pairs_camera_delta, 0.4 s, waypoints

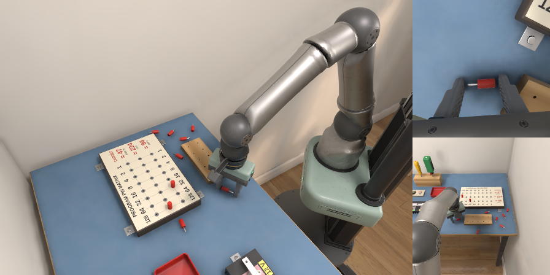R 61 144 810, -4 72 70, -87 -36 32, 45. Base. Camera 1499, 3 -72 -70

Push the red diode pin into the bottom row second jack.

position x=+1 y=-22 z=-21 rotation rx=+0.8 ry=+1.9 rz=+1.0 | base forward=+0 left=+0 turn_left=+0.0
